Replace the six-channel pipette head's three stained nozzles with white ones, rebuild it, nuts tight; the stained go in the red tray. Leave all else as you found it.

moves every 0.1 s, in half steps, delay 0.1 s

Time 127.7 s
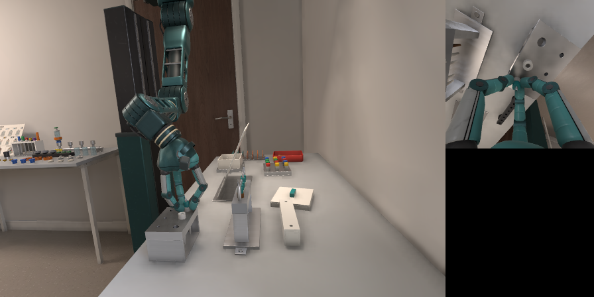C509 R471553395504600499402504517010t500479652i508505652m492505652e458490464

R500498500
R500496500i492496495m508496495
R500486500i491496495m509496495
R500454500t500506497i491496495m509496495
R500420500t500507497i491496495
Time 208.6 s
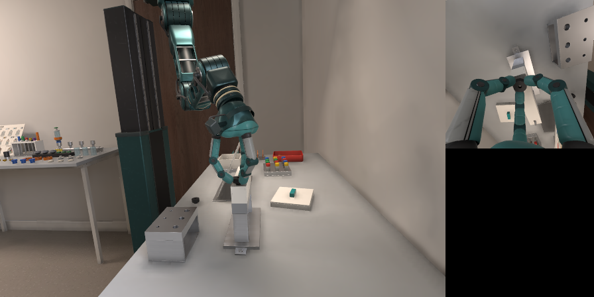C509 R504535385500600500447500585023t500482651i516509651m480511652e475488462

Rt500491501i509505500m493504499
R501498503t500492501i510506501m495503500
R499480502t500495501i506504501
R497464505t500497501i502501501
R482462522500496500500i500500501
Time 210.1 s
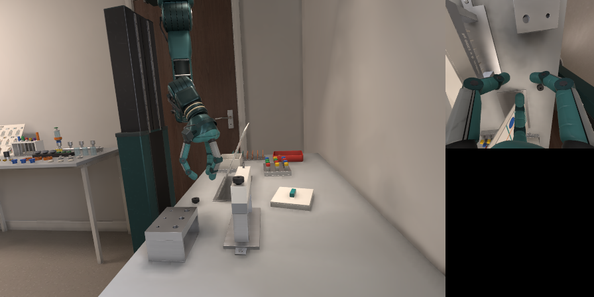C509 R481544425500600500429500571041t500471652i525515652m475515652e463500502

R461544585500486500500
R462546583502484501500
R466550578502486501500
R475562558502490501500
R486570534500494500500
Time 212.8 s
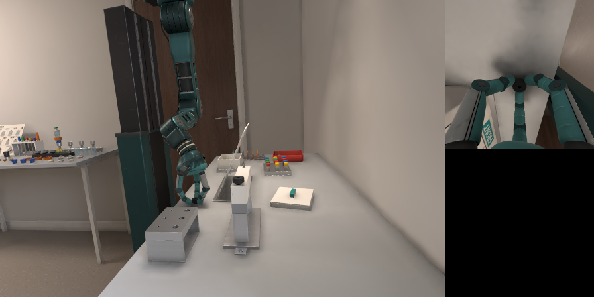C509 R470570448500600500420500560022t500481652i517510652m482510652e465498522

Rt500506497i492496496m508496496
Rt500510495i487492493m514492493
Rt500512495i485492492m515491492
Rt500511495
hold
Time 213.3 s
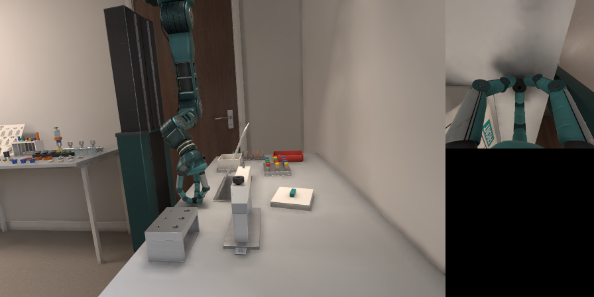C509 R470570448500600500420500560018t500483651i514508651m484509652e465498522

R502498501
Rm515491492
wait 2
R500496500
R500492500
R500488500
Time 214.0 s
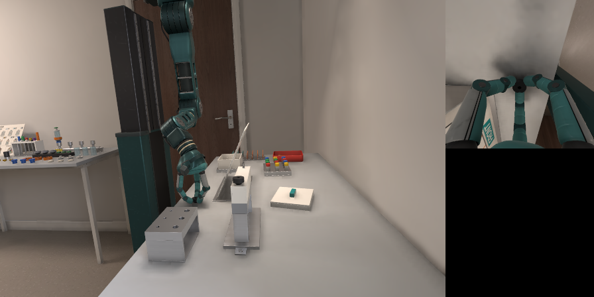C509 R471569448500600499420500560018t500483651i514508651m484509651e465498523

R500480500
R505454496502494501500
R514430490502486501500
R525434481500476500500
R534450475501468498500
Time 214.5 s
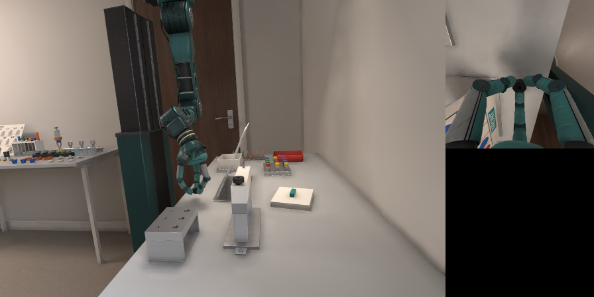C509 R473558446499600500416500555018t500483651i514508651m484509651e464498521

R539458471501464498500
R539458471501462498500
R539458471500462500500
R539460471500462500500
R539462471501462498500
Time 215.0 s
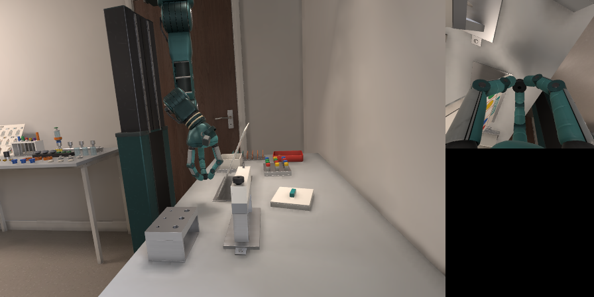C509 R483546439499600500403500523018t500483651i514508651m484509651e462500507

R540460470501464498500i487493493
R547456464500464500500
R556454458500464500500
R564452449501466498500
R570454444501468498500
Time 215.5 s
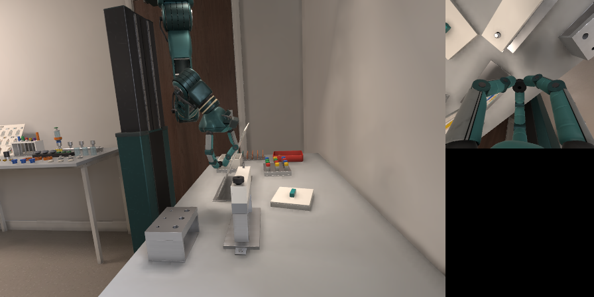C509 R498533428500600500401500486018t500483651i514508651m484509651e467498486

R566470446500472500500
R557488456500476500500
R534504475
R511510491
R499508502
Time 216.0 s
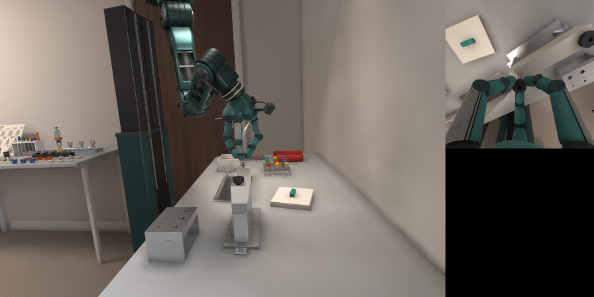C509 R510531418500600500405500470018t500483651i514508651m484509651e473493473

Ri487494493m515490491
Ri487494493m515490491
Ri487494493m515490491
R501502498i487494493m515490491
R501504498500498500500i487494493m515490491
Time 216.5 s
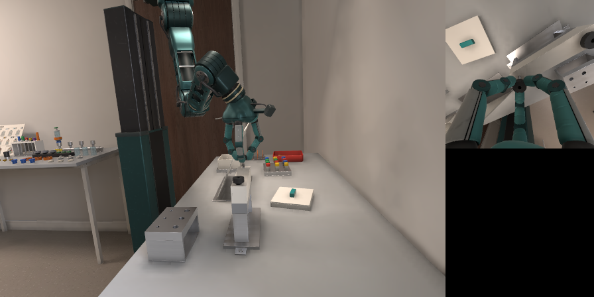C509 R510531419500600500405500470018t500483651i515508651m484509651e473493473

R501508498i487494493m515490491
R501514498500500500500i487494493m515490491
R501516498i487494493m515490491
R500512500i487494493m515490491
Ri487494493m514491492
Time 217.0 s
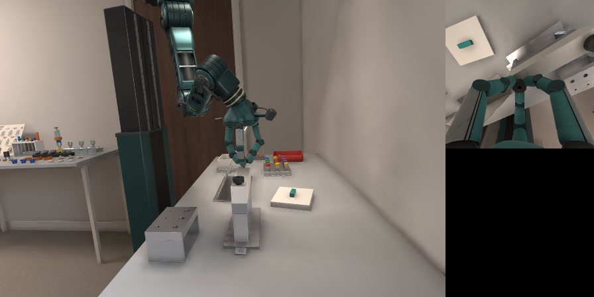C509 R510534418500600500405500469018t500483651i514508651m484509651e473493473

Ri487494493m514491492
Ri487494493m514490492
Ri487494493m515490492
Ri487495493m515490492
Ri487495494m515490492
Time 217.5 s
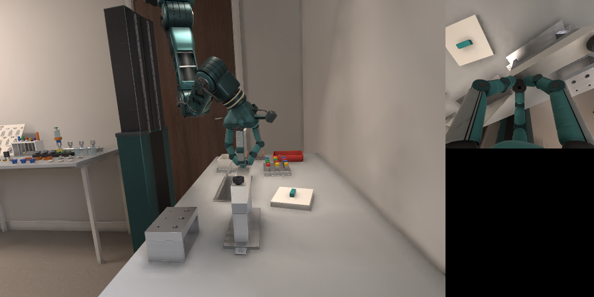C509 R510535418500600500405500469018t500483651i514508651m484509651e473493473

R501502498i487495494m515490492
R500502500500522500500i487495494m515490492
R497502501500564500500i487495493m515490491
R497500501500594500500i487495493m515490491
R499500502500602500500t499510495i487495493m515490491
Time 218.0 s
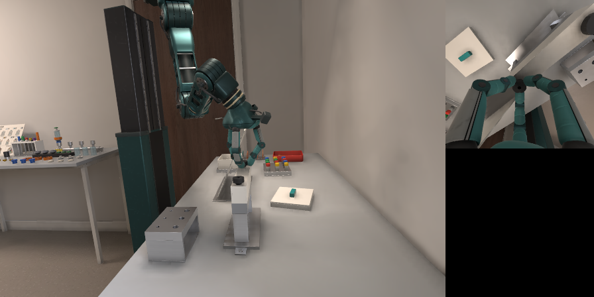C509 R510535418500600501400500509018t500483651i514508651m484509651e471496480

R499502502500602500500t499510495i487495493m515490491
R499500502499604502500i487495494m515490492
R500498500497580501500i487495494m514490492
R502494501498540499500i487495494m514490492
R502492501i486495493m515490491
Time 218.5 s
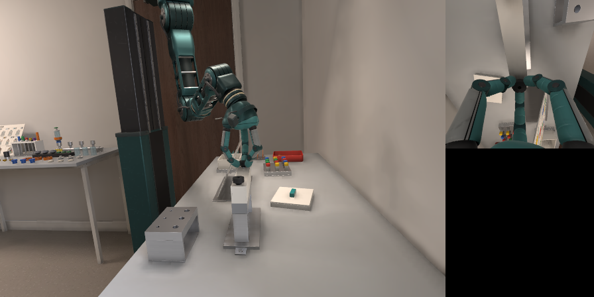C509 R509535419500600500433500574018t500483651i515509651m484509651e470498488

R500492500i486495493m514490492
Ri486494493m514490492
Ri486495493m514490492
Ri486495493m515490492
Rt500505498i493497497m508495496
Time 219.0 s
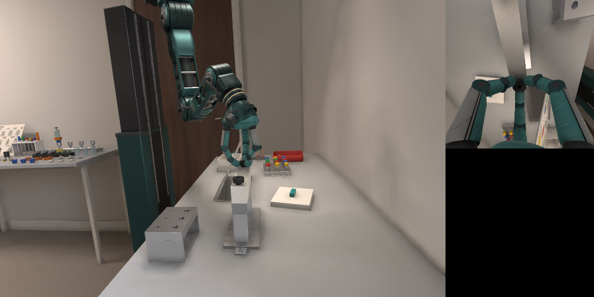C509 R509534418500600500433500575018t500483651i515509652m484509652e470498488

R500494500t500501500i499500500m500500499
R500496500t500499500i501500500m499500500
Rt500498500i501501500m499501500
Ri502501499m499501499
Rt500497499i502501499m498501499
R499502509500492500500t500491500i508505500m493504500
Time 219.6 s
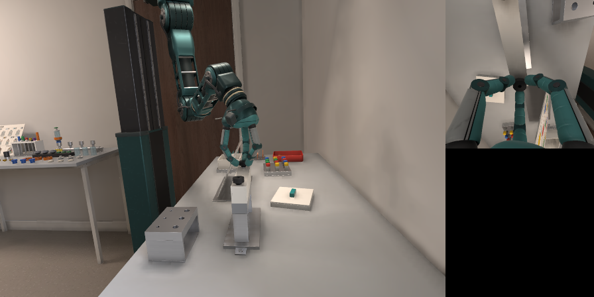C509 R510534418500600500433500575024t500481652i517510652m481511651e470498488

R496504524500476500500t500489501i509505501m492505501
R486504520502466501500
R475504495502464501500i504502501
R467500477500462500500i502501500
R460500480500462500500
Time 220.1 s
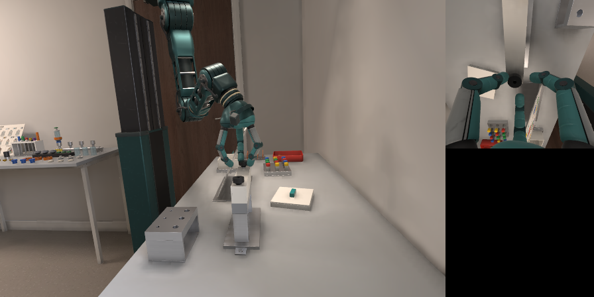C509 R506534420500600500417500556045t500468653i526515653m473515652e469498487

R460500494500464500500
R462502510500470500500
R475500526500478500500t500502499
R495500543
R520500541502496501500
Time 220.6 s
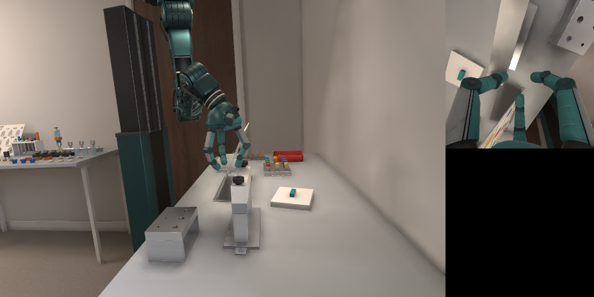C509 R497534420500600499405501532044t500470652i527515652m473516652e466498489

R539502524
R544502499t500496501
R539502478t500494502
R526500462t500491503
R506498453t500490503
